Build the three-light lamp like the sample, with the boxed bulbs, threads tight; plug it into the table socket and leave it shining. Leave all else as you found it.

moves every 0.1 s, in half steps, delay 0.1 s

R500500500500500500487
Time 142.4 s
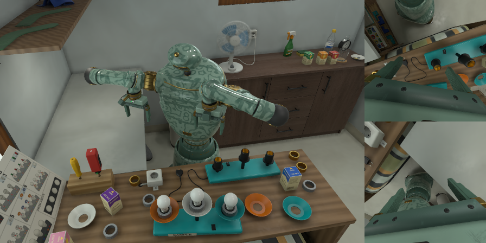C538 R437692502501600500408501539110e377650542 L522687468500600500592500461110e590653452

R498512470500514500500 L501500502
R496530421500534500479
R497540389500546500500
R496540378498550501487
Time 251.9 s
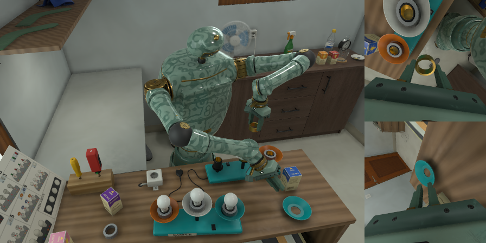C538 R595720408562568462442573536014e493655424 L579692479500600501452500588047e637626522

R499518503
hold
hold
hold
hold
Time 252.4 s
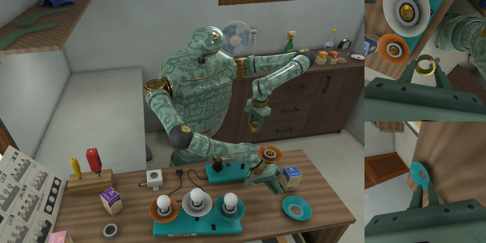C538 R595723408562568462442573536014e494657425 L579692479500600501452500588047e637626522

R514530488
R529560478498500501500
R533556481
R526534485
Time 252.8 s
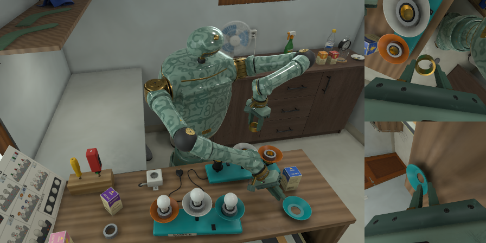C538 R600732405562569462442573536014e500664428 L579693479500600501452500588047e637626522

R518518491499500498500
R509510495
hold
hold
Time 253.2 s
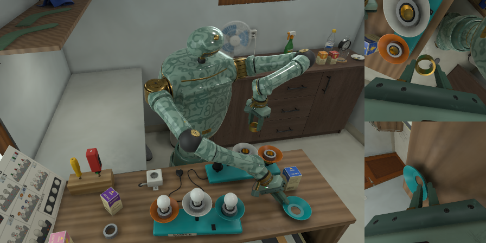C538 R602735403562568462442573536014e502667431 L579692479500600501452500588047e637626522

R498498501500500500495
hold
R500498500500500500497
hold
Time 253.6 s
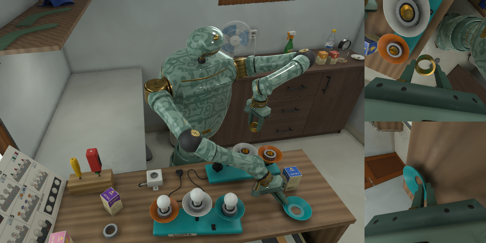C538 R602735403562568462442573536004e502667431 L579692479500600501452500588047e637626522

hold
hold
R498460501500500500497 L460502475500508500500
R494424496 L422502452500518500500
R466422481 L406500443500522500500
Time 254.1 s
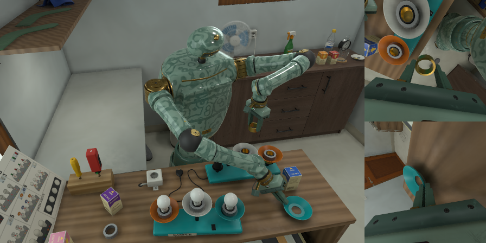C538 R602729403562568462442573536003e501662428 L574693476500600501456499590047e632625512

R440440470500500500504 L405496441498522501500
R422464461e424462465 L406498443498520501500
R412488455e417476470 L407504444498520501500
R406502451e414488476 L414522445498522501500
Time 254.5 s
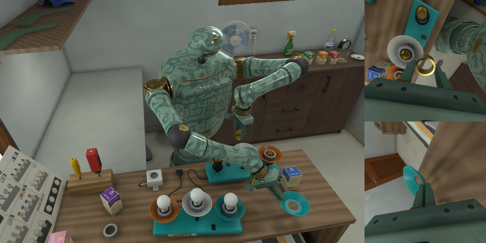C538 R589719396562568461442573535003e485654421 L553693463500600501471499596047e614625494

R408502452 L425538453498522501500
R427500463 L452548473496516502500
R449496474 L481546489496508502500
R469498482 L499530498
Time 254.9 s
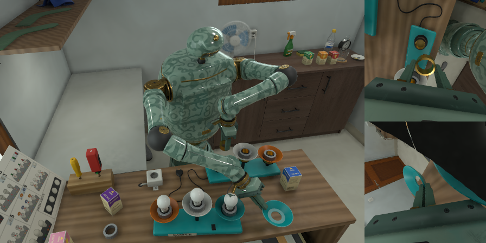C538 R573719387562568461443573536003e472652418 L540701455500600500484500599047e604631486

hold
hold
hold
hold
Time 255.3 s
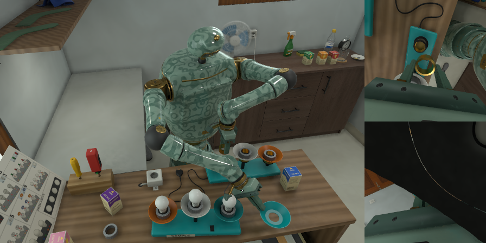C538 R571718386561568460442573537003e471652418 L540704455499600499484501599047e605632486

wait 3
L496500497
hold
L495500498
hold
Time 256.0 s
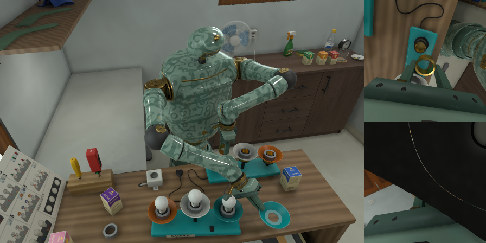C538 R570718386561569460442573537003e471652418 L540704454499600499484501599047e604632486

hold
hold
L475510477502502499500
L454520458
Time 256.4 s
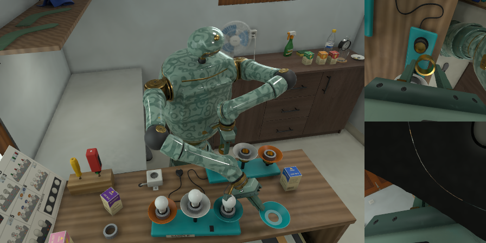C538 R571718386561568460442573537003e471652418 L538705453500600500485500599047e602632484

L459526465
L479526481499500498500
R491504496 L492524493
L496526497
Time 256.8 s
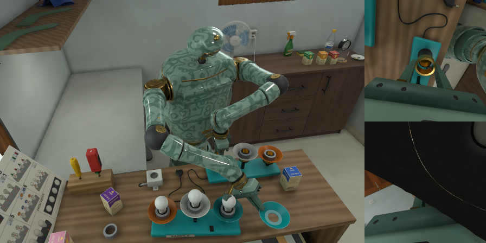C538 R570718386561569460442573537003e471652418 L533711448501600500485500599047e595636481

L497530499
L497532499
L497534499
L496534497
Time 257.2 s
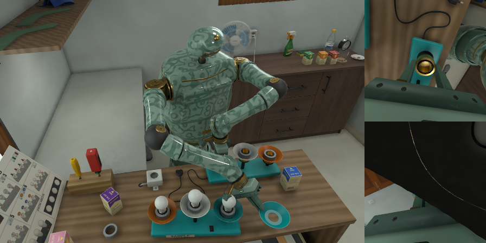C538 R570718386561569460442573537003e471651418 L533718448501600500485500599047e594641480

L496528497
L496518497
L496510497
hold
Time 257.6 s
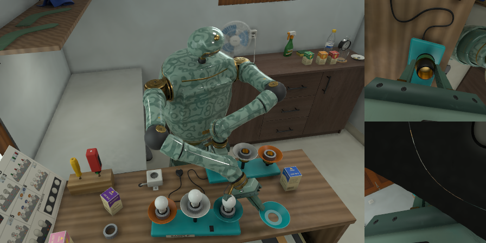C538 R570718386561569460442573537003e471651418 L533722448501600500485500599047e594643479

hold
hold
L496498497500500500511
hold
hold
